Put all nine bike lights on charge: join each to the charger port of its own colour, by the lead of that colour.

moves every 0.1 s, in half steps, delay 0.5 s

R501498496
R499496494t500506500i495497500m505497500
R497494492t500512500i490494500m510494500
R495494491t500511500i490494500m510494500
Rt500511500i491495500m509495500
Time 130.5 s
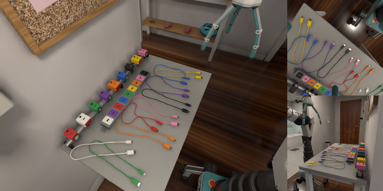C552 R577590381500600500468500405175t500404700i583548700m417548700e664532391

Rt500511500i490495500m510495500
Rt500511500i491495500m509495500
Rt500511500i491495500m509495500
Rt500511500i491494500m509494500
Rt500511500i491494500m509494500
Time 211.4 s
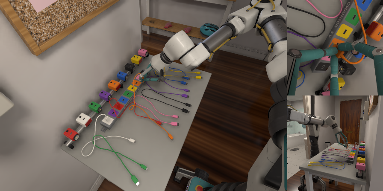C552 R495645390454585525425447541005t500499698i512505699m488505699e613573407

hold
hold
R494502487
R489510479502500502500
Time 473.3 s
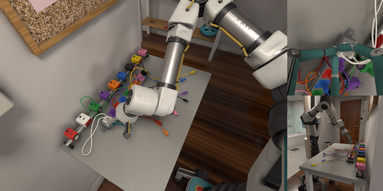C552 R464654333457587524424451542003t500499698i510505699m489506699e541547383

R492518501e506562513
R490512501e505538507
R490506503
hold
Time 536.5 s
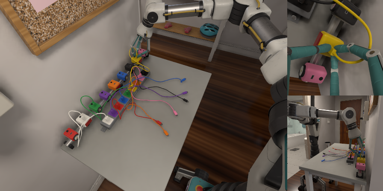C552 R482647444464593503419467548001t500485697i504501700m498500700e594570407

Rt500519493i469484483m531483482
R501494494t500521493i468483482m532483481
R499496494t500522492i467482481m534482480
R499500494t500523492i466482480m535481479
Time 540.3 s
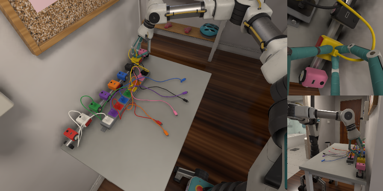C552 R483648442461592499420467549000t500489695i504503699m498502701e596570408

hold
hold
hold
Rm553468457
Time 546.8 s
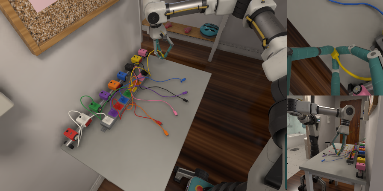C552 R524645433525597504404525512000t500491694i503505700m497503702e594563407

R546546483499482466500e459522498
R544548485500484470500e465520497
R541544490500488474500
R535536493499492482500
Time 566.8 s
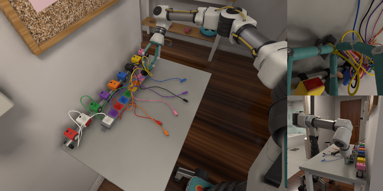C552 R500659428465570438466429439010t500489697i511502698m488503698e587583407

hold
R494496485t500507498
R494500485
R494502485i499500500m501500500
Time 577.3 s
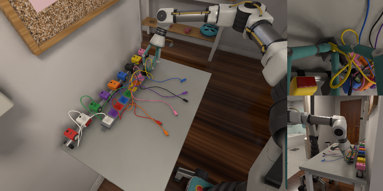C552 R501660426469586458462449423008t500484699i507505697m494503696e602579408

R504494485518500516500
R506494485523500521500i501501500e573494500
R508496485524500523500t500504500
R504498485521502517500
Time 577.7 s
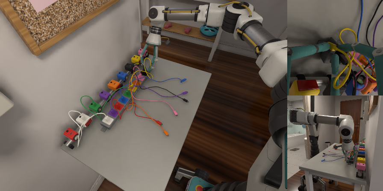C552 R500660426478586453457449426019t500481700i512507699m487507699e591578408

R503498490t500505499m500501500
R499498492505500505500t500506499
Rm500502500
Rt500507498
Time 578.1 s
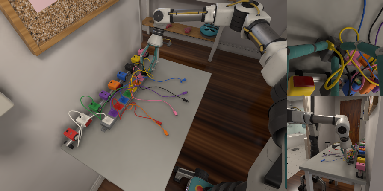C552 R500660425471588463461454420027t500477700i516509699m484509699e599578408

R499496492t500507498
R499496492498500500500t500507498
R499498496492498503500t500507498
R498498500487498506500t500508498
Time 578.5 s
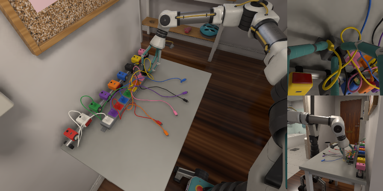C552 R500660425465589470463457417027t500478700i516510699m484509699e608577407

R495500505483496507500m500502500
R493500507481496507500m500500501
R489500506484496504500m500499500
R490498501488498502500t500507499
R492496497t500505499
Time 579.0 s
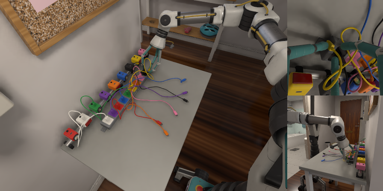C552 R500660425465588469464456418027t500479700i516510699m483509699e608577407

R495496495496500499500
hold
hold
hold
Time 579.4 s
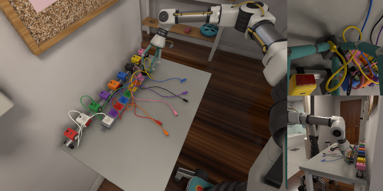C552 R500660426463583460467447422025t500482699i516510699m483510700e604579408

Rt500504499
hold
hold
R504498497499498510500
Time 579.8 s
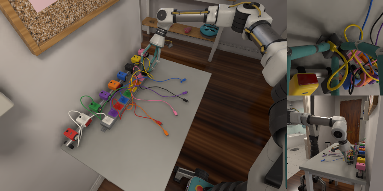C552 R499660427463582457467445423024t500482699i516510699m484509699e602579408

R512500498501498520500t500504499
R520502497505498532500
R525502492507498537500t500502500
R520502487509498533500
R512500486510498525500
R502500486t500500501
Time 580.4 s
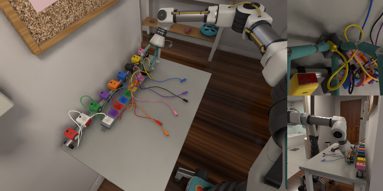C552 R499660427461582457468444423024t500482699i516510699m484509699e602579408

R498498488
R497498490500500502500t500501500
Rt500501499
hold
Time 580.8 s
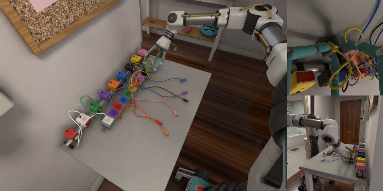C552 R501661426446574460480443421023t500483699i516510699m484509699e614581407

hold
hold
R499502496494498501500
R500504498488496502500
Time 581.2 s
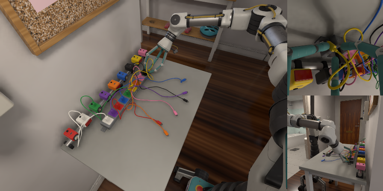C552 R501661426443573461483444419025t500481700i516510699m484509699e618581406

R496504503484494498500
R492502503481494495500
R488498502484496490500e439504509
R488498500488498490500e443500508
R490496499
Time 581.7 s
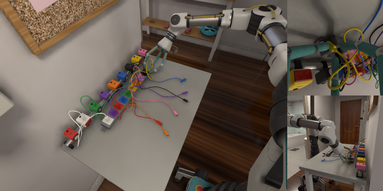C552 R501661425443572460484442420025t500481699i516510699m484509699e617581406

R492496497497500494500t500500501i499499500
hold
Ri496498499
R495498495
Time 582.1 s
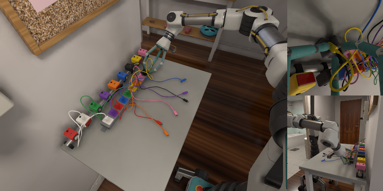C552 R501661426447569452484436425025t500482699i517510700m484509699e611583407

Ri495498499
Rt500500499i494498499
hold
R497498496500500502500i493498499
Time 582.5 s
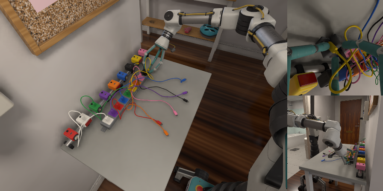C552 R500661427449570451482435426027t500481700i520510700m484509699e607582407

R504498499503500504500i492498498
R510496499505500509500
R514492496508500513500i492497498
R513492492511500517500i492496498
R510494488512502516500i494496499
R506496485514502512500i501500500
R502494484515504506500i505502501
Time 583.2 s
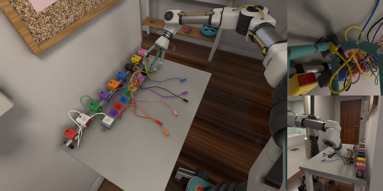C552 R500661427448570451483435426027t500481699i519511700m484509699e607582407

R500492484516506500500i505502501
R498490484516508498500i504501501
R498490488512506498500t500502500
R499492490508504499500t500503500
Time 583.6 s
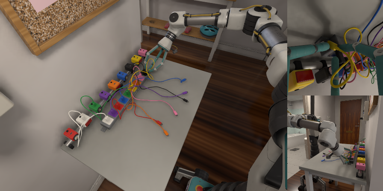C552 R501661426442568455488438422021t500481699i511507698m484509699e614582407

hold
Rt500504500
Rt500505499
hold
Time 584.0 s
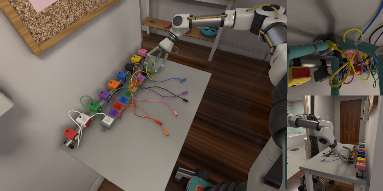C552 R501660425440571464486446417027t500478700i516509699m484509699e620581405

Rt500506499
hold
Rt500504499i499500500
R497496494500500500500t500507498i493496498m506496498
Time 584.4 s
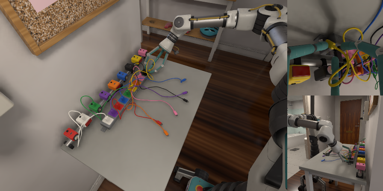C552 R501660425440572466484448416027t500478700i517509699m484509699e623581405

R497494494502502500500t500510497i490495497m509495497
R495494495506502497500
R497496492507504495500i496498499m505498499
R495496493507504495500t500508498
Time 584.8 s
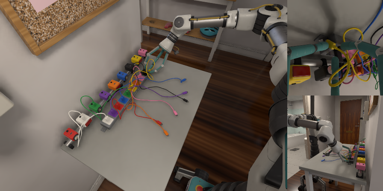C552 R501660425440572466484448416027t500479700i517509699m484509699e623581405

R497496490507504495500m502499500
R497496492506504497500i498498499
Ri498497499m501499500
Rt500508498
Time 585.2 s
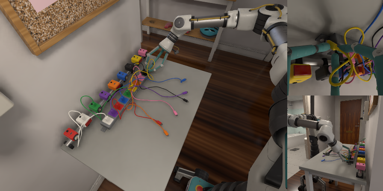C552 R501659425440573469483450415012t500482699i508506697m492505697e623580405

hold
hold
R495496495495498491500
R492494497487498480500
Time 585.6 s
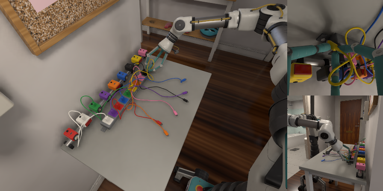C552 R501659425441576474479454414009t500483699i507506697m494504697e624580404

R488494498481498468500
R486494498478500463500
R486494498478500459500i498497500
R486494498476500457500e380490511
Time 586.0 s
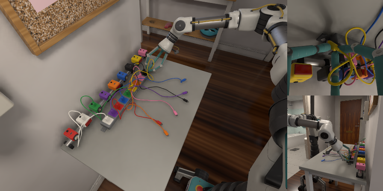C552 R501660425441576474479454414008t500484699i507506697m495503697e624580404

R484494498476498457500e366492507
R486494498478498461500t500505499i499498499m499501500e369492501
R489496496484498472500t500504500i501499500m497501501
Rt500503500i502500501m497502502
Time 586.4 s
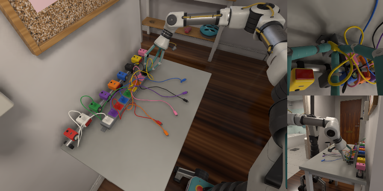C552 R500660426455583466471450418008t500484699i507506697m495503697e615580406

Ri503500501m497502502
hold
Ri502500500
Rt500504499m499501500
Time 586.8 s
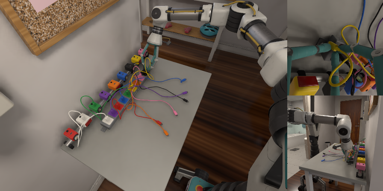C552 R500660426476586455459449425008t500484699i507505697m494504697e595578408

Ri501501500m498501500
R497498490502500498500t500503500
R496498488509500495500
R496498486518500495500t500502500i503501501m498501501
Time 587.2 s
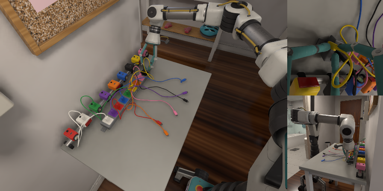C552 R500659426479586453457449426013t500483699i510506698m491506699e589578407

R500498484522500501500m498501501
R504498485524500511500t500504499i502501501
R506498485522500523500t500505499
R510498486521500531500
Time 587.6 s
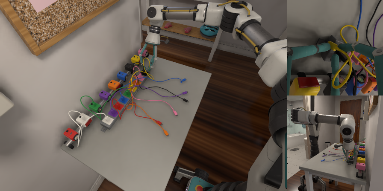C552 R499659426480586454456450425016t500483700i511506698m489507699e589578407

R510498486519500536500t500506499
R510500486517500534500t500507498
R508500489514500528500
R504500489511498521500t500507498
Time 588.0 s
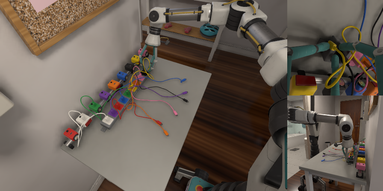C552 R499660426478591466457459420019t500482700i513507700m487507700e595576408

Rt500507498
Rt500507498
Rt500508498
hold
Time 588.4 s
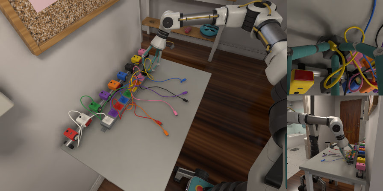C552 R500660425459588477465461415019t500482700i513508700m487507700e614578407

Ri501499500
R499500492498500500500t500508498
R501500494491496505500
R502502498483494509500
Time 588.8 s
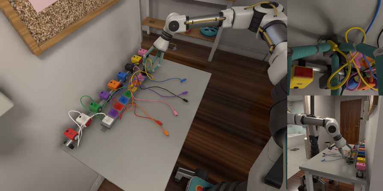C552 R500660425455587479468462413019t500483700i513508700m487507700e617579406

R502502500477492511500t500509498i501499500
R502502500476490514500
R502502498479490511500
R499502494483492509500i501499500
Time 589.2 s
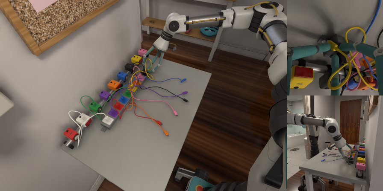C552 R500660425454586479468462413018t500483700i513508699m487507700e617579406

R495500493491496505500
R493500493
R491498493
R487500494
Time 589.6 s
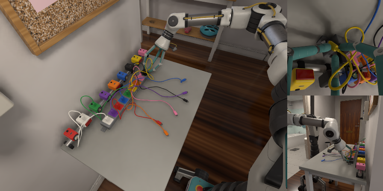C552 R501660426450579466475449418017t500485699i513508699m487507700e616580406

R487500494
R487500494
Rt500506499
Ri500498501
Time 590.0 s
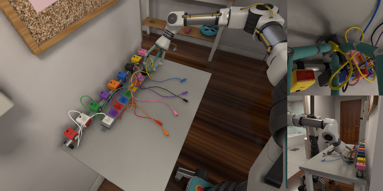C552 R501660426448577462477445420018t500485699i514508699m487507700e614580407

hold
Rt500499500
Rt500497501
Rt500497501
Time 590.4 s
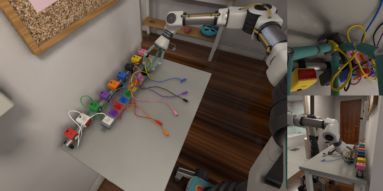C552 R499660427448577462477445420018t500485699i514508699m487507700e613581407

Rt500497501i502500500
Rt500497500
R502496498t500497500i503500500
R502496498t500499500i503500501
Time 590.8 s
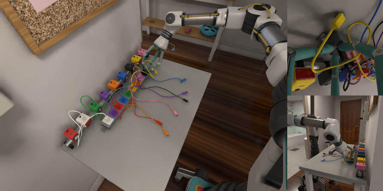C552 R498660426448577462478445420014t500489699i512507700m487507700e612581407

hold
hold
hold
R505494503t500503500i498499500m503498500
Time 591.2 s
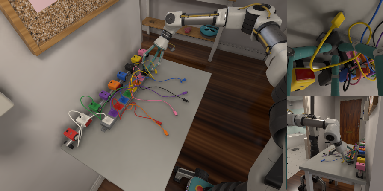C552 R498660426448577461478445420016t500485699i512507699m487507700e612581407

R511492506502502498500t500505500i496498500m505497500
R516490510509506493500t500505500i495497500
R517488508514512486500t500505500i495497500m505497500
R521488507521518479500t500505500i495497500m505497500
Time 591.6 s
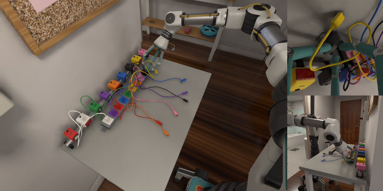C552 R498660426449577461478445420018t500484699i514507700m487507700e612581407

R527490508522522473500t500505500i495497500m505497500
R533492507524522470500t500505500i495497500m505497500
R535494507524522470500t500506499i494497499m506497499
R537496507524522470500t500507500i493496499m506496499
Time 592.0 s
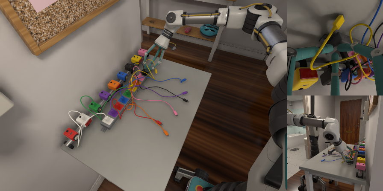C552 R500660428450579464475447419007t500490699i509505700m492505700e613580407

R539498506522522469500t500507499
R541498504522522469500t500507497i491494496m510494496
R541500502520522469500t500512495i484491493m517490493
R542502500520522469500t500516493i480488490m520488490
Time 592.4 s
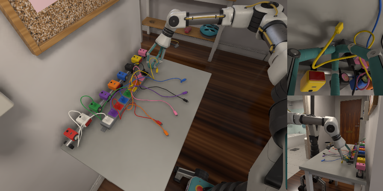C552 R505659431459589481458463417000t500494700i506503701m495503701e617579406

R542504500519522467500
R540504500519522467500t500515494
R538506498517524465500e459494508
R534508497517524465500
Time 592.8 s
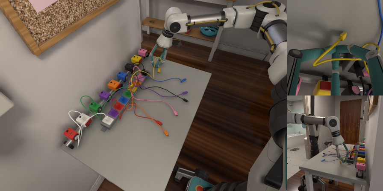C552 R513660434475597497442483420000t500495701i505503701m495503702e619578406

R530508496515524463500
R522508497515522463500
R516508496513520466500t500513495i483490492m517489492
R510508497510518472500t500510496i487492494m513492494
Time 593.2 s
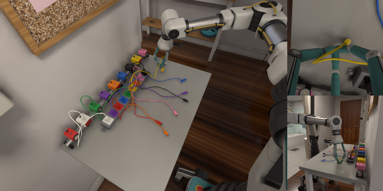C552 R522661435494599511431504428000t500496700i504503701m496503701e616578406

R503508495509514476500t500509497i489493495m512492495
hold
R499500496503504493500t500509497
Rt500510496i487492494m513492494
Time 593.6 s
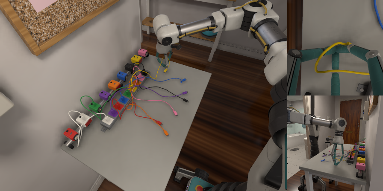C552 R528663436517597519425525439000t500496700i504503701m496503701e607577407

Rt500511496i486491494m515491493
Rt500513495i484491493m516490492
Rt500514495i483490492m518489492
Rt500515494i481489491m519488491
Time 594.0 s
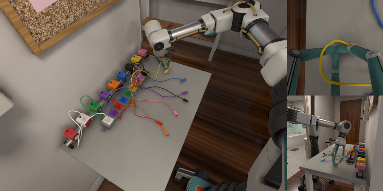C552 R529664436530593522424537446000t500496701i505503701m496503702e598577408

Rm520488491
hold
hold
hold
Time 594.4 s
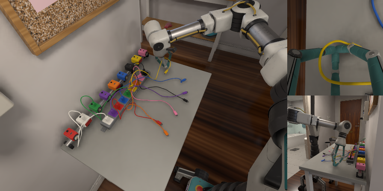C552 R529664436530593522424537447000t500496700i505503701m496503701e597577408

hold
hold
hold
hold
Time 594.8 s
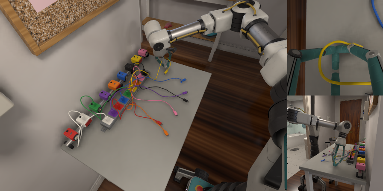C552 R529664436530593522424537447000t500496700i505503701m496503702e597577408

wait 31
R501494496t500513495i482490492m518489491
R499490496t500509496i488493494m512492494
R497482494t500498498i500499497m500499497
R493476493t500500499i499499498m501499498
R491468491t500496500i503502499m496502499
R490460489i502501500m497501500
R488456488t500492500i506504500m493503499
